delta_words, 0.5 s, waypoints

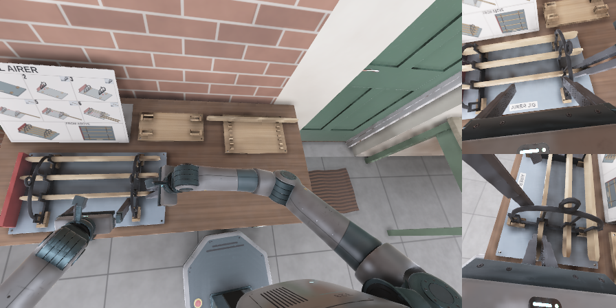R -153 852 157, -53 85 -4, -8 0 100, 11. L -278 794 108, -4 87 50, 100 0 8, 128. Base. Camera 1755, 17 92 37, 98 -18 0

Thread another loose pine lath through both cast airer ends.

R left 17 near 1 tipaway 0 close 11 L right 1 B500500500
